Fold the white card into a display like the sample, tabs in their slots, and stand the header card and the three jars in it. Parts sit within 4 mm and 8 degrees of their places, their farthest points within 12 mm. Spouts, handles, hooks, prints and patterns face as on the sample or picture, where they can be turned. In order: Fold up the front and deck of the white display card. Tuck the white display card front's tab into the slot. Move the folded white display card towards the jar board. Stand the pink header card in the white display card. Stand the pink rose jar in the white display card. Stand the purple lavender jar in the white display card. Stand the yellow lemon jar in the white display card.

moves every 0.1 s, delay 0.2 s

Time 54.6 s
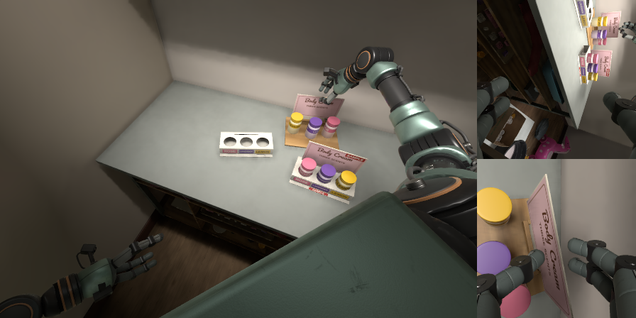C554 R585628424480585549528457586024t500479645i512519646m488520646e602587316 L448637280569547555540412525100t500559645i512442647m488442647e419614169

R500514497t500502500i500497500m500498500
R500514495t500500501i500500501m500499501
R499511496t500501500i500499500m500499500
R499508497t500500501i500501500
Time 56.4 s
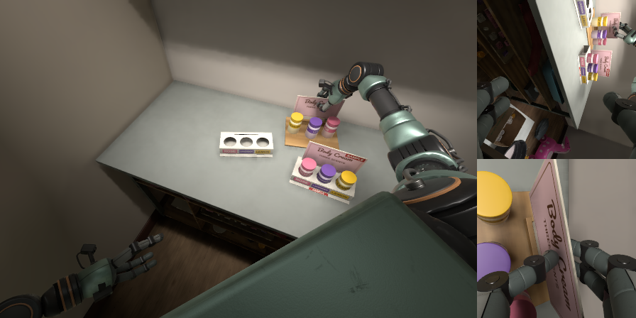C554 R585637424480585549528457586002t500495642i512513646m488513647e601591315 L448637280569547555540412525100t500559645i512442647m488442647e419614169

Rt500505499i500499500m500499500
Ri500498500m500498499
Rt500505499i500496500m500496499
R500498499t500505498i500495499m500495498
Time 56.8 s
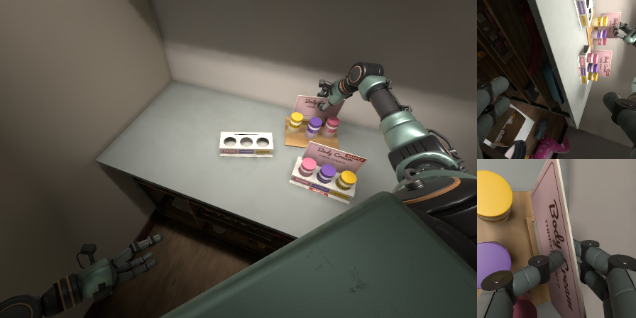C554 R585637423480585549528457586000t500499641i512514647m488514647e601591315 L448637280569547555540412525100t500559645i512442647m488442647e419614169

R500494499t500506497i500494498m500494498
R499489499t500507496
R499484499
R500481499500501500500
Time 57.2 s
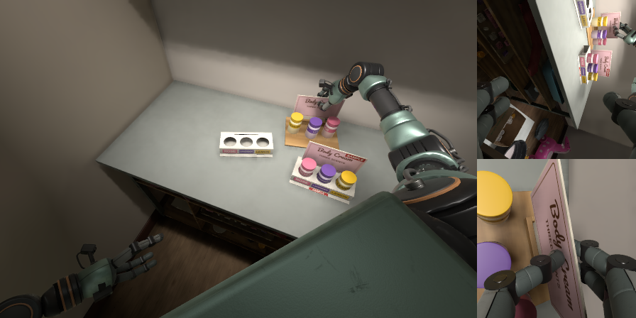C554 R585636423480585549528457586000t500500641i512514647m488514647e601590315 L448637280569547555540412525100t500559645i512442647m488442647e419614169

R500476499
R498473499
R489472502500499500500
R478472506
